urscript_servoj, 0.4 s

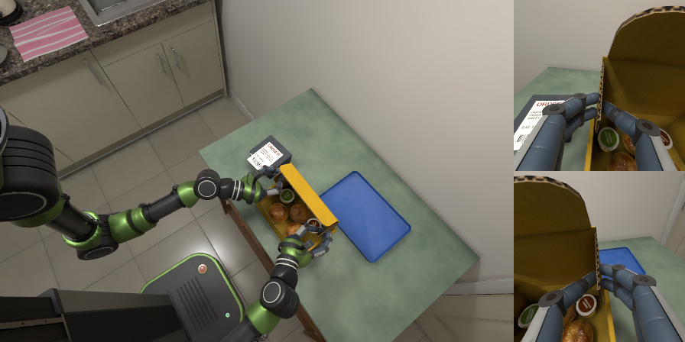R joints -9 -15 119 49 -43 53, 572 -111 1032, 94 -1 -33, -2 -100 0, 0, tips 0 -8 144, 12 7 145, -12 8 146. L joints -9 -15 119 49 -43 53, 571 110 1033, 94 1 -33, 1 -100 0, 0, tips 0 8 143, 12 -8 146, -12 -9 145. Torso joints 688. Base. Camera 308 -145 1830, 24 35 -90, 84 -55 1
servoj([-0.1495, -0.2568, 2.0768, 0.8595, -0.7485, 0.9325]) # right
rq_move(255) # right
set_thumb([0.000, -0.008, 0.144]) # right
set_index([0.012, 0.007, 0.145]) # right
set_middle([-0.012, 0.008, 0.146]) # right
servoj([-0.1515, -0.2582, 2.0783, 0.8613, -0.7480, 0.9307]) # left
rq_move(255) # left
set_thumb([0.000, 0.008, 0.143]) # left
set_index([0.012, -0.008, 0.146]) # left
set_middle([-0.012, -0.009, 0.145]) # left
set_torso([0.688])
set_base([0.000, 0.000, 0.0000])

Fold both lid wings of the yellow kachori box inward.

servoj([-0.0926, -0.3281, 2.0165, 1.1244, -0.7774, 0.5974]) # right
set_thumb([0.000, 0.000, 0.140]) # right
set_index([0.012, -0.003, 0.141]) # right
set_middle([-0.012, 0.002, 0.144]) # right
servoj([-0.0984, -0.3280, 2.0148, 1.1213, -0.7698, 0.5991]) # left
set_thumb([0.000, 0.001, 0.140]) # left
set_index([0.012, 0.003, 0.141]) # left
set_middle([-0.012, -0.003, 0.142]) # left
set_base([0.000, 0.000, 0.0001])
